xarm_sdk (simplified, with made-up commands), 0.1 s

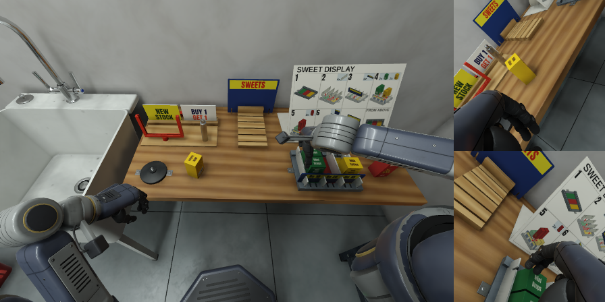R 435 -322 131, -4 -15 -99, 96 -29 1, 71, tips 14 3 125, 24 89 125, 7 90 125, -10 41 64, -22 39 59. L 332 200 102, 0 0 -100, -77 64 0, 14, tips 15 -32 124, 24 -61 126, 7 -60 125, -10 -40 66, -22 -40 59. Base. Camera 107 -13 616, 61 -10 -78, -16 -99 0
right.set_servo_cartesian([435.0, -322.1, 131.3, 179.7, 9.2, 73.1])
right.set_gripper_position(633)
right.move_thumb(14.5, 3.2, 124.5)
right.move_index(24.1, 89.3, 125.5)
right.move_middle(6.6, 89.9, 125.4)
right.move_ring(-9.8, 41.2, 64.2)
right.move_little(-21.6, 39.2, 58.5)
left.set_servo_cartesian([332.0, 199.5, 102.0, -179.9, 0.2, -130.0])
left.set_gripper_position(120)
left.move_thumb(14.6, -32.4, 124.2)
left.move_index(23.5, -61.4, 125.8)
left.move_middle(6.6, -60.4, 124.9)
left.move_ring(-9.9, -40.1, 65.6)
left.move_little(-21.7, -39.6, 59.3)
base.move(0.0, 0.0, 0.0)

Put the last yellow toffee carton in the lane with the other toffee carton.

right.set_servo_cartesian([446.6, -262.3, 130.5, 180.0, 7.7, 70.6])
right.move_thumb(14.6, 3.0, 124.5)
right.move_index(24.1, 89.5, 125.5)
right.move_middle(6.6, 90.1, 125.4)
right.move_ring(-9.8, 40.2, 65.2)
right.move_little(-21.3, 39.2, 58.7)
left.set_servo_cartesian([331.8, 199.7, 101.7, -179.7, 0.2, -130.1])
left.move_ring(-9.9, -39.8, 65.1)
left.move_little(-21.5, -39.6, 59.3)
base.move(0.0, -0.1, 0.0)
